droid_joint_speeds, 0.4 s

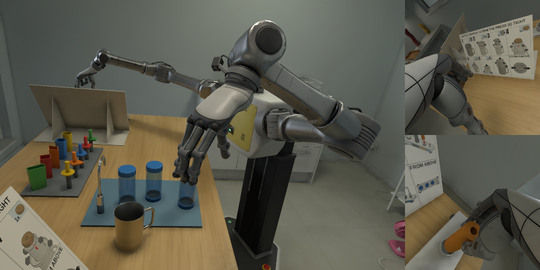R joints 72 76 -56 51 89 -65 0, 725 -689 166, -1 2 -100, 99 -14 -1, 31, tips 14 25 134, 26 72 135, 7 72 135, -11 46 60. L joints 85 93 -52 93 81 -91 44, 608 567 366, 0 0 -100, -91 -42 0, 104, tips 9 10 133, 25 -112 135, 6 -113 135, -11 -113 131. Torso joints 625. Base. Camera 825 949 601, -44 -81 -39, -89 44 10

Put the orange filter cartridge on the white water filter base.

[-0.05, 0.00, 0.01, 0.01, 0.01, 0.03, 0.00, 0.85, 0.000, 0.000, 0.000, 0.000, 0.000, 0.000, 0.000, 0.000, 0.000, 0.000, 0.000, 0.000, 0.00, 0.00, 0.00, 0.00, 0.00, 0.00, 0.00, 0.00, 0.000, 0.000, 0.000, 0.000, 0.000, 0.000, 0.000, 0.000, 0.000, 0.000, 0.000, 0.000, 0.000, 0.000, 0.000, 0.000]
